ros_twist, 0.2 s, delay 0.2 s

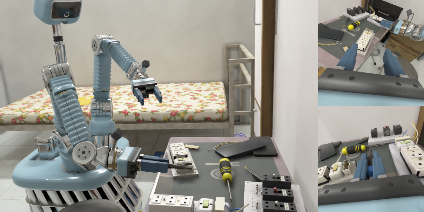R 523 -585 77, 99 1 -13, 1 -100 0, 14. L 426 -228 175, 43 -84 -34, -89 -46 0, 61. Camera 671 -1383 474, -18 95 -27, 98 16 -7

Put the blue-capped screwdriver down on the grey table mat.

right_twist: {linear: {x: 0.007, y: -0.005, z: -0.094}, angular: {x: 0.00, y: 0.00, z: 0.00}}
right_gripper: {position: 0.001}
left_twist: {linear: {x: 0.000, y: 0.000, z: 0.000}, angular: {x: 0.00, y: 0.00, z: 0.00}}
left_gripper: {position: 0.061}
